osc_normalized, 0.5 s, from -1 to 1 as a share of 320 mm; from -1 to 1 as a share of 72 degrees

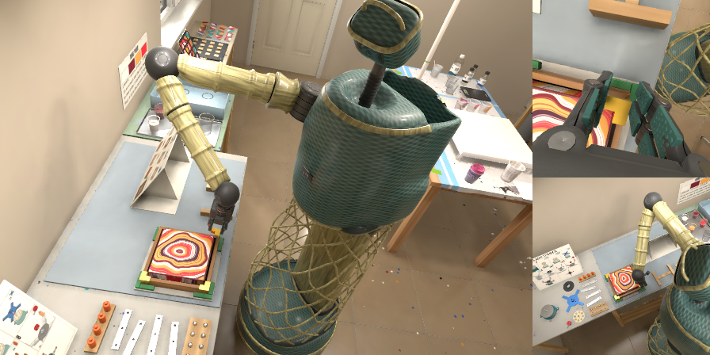R 430 -150 914, -2 -20 -98, -78 62 -11, 35. Base. Camera 889 648 2067, -46 -57 -68, -85 50 16

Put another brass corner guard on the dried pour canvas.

[-0.030, 0.005, -0.051, 0.000, -0.007, 0.031, 1.00, 0.000, 0.000, 0.000]
